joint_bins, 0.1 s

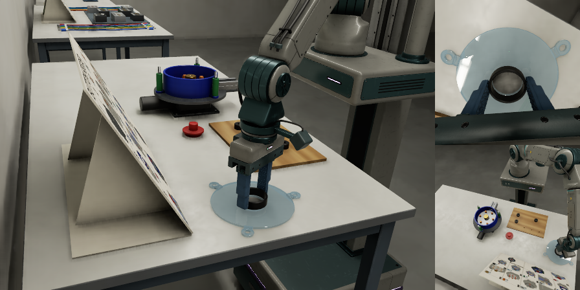R joints -50 67 -19 69 24 47 88, 552 405 21, 0 0 -100, 89 46 0, 55. Torso joints 612. Base. Camera 897 981 431, -38 -82 -42, -92 40 4

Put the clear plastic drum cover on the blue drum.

125 122 121 134 134 130 125 104 128 128 128 128
